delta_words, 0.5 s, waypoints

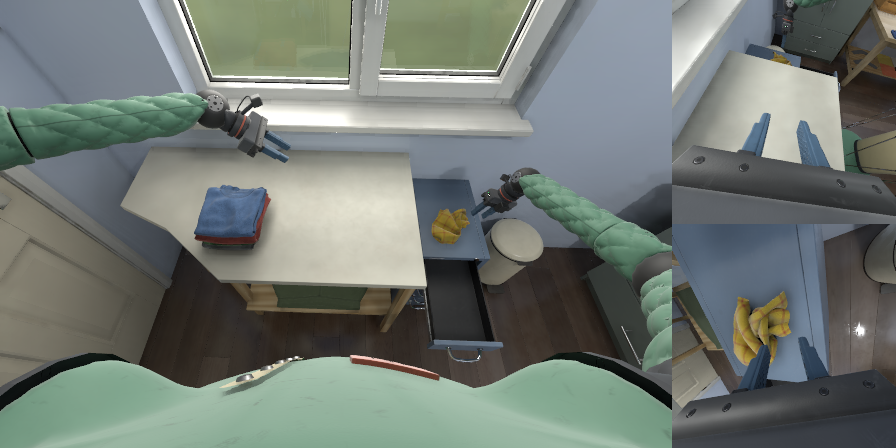R 558 932 633, -34 94 1, 94 34 -3, 40. L -145 581 605, 76 65 -2, -3 0 -100, 38. Base. Head 0 57. Camera 1638, 0 85 53, 100 0 0

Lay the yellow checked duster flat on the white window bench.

R left 8 down 10 away 24 tipaway 5 ccw 31 tipright 5 close 3 L right 0 B500500500 E500500
